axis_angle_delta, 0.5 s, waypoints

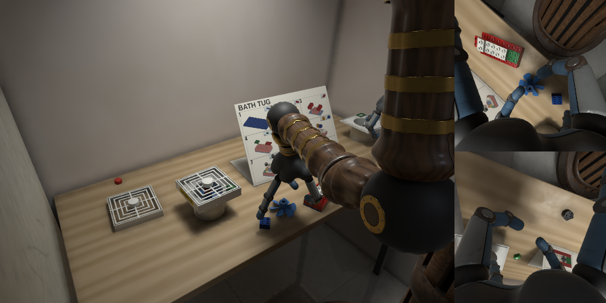R 391 -455 869, 0 0 -100, 45 89 0, 41, tips 0 -30 163, 146 0 158, 0 30 163, -143 0 160. L 345 37 850, -5 -31 -95, -99 14 1, 41, tips 0 31 163, 146 0 157, 0 -30 162, -146 0 157. Base. Camera -142 609 1432, 73 -46 -51, -54 -84 -2

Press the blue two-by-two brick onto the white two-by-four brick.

right position: -0.1 0.0 0.0; gripper: 4.1; thumb: 0.0 0.0 0.0; index: -0.1 0.0 0.0; middle: 0.0 0.0 0.0; ring: -0.4 0.0 -0.4
left position: 2.4 9.6 -0.3; rotation: 0.31 0.08 0.95 50.3; gripper: 4.2; thumb: 0.0 0.0 0.0; index: 0.0 0.0 0.0; middle: 0.0 0.0 0.0; ring: 0.1 0.0 0.1
base: 0.0 0.0 0.0
